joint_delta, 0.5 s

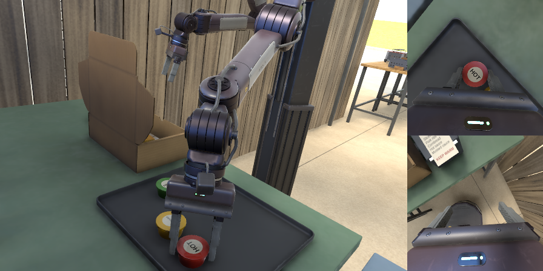R joints -33 10 -5 122 -11 -73 21, 332 -204 150, 26 0 -97, 0 -100 0, 110. L joints 24 14 42 40 18 -51 6, 452 586 24, 11 24 -97, 91 -42 0, 56. Torso joints 945. Base. Camera 604 961 408, -34 -86 -39, -94 32 11

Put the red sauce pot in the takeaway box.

R499499501500499501500500 L440524424569394440660499 B500500500
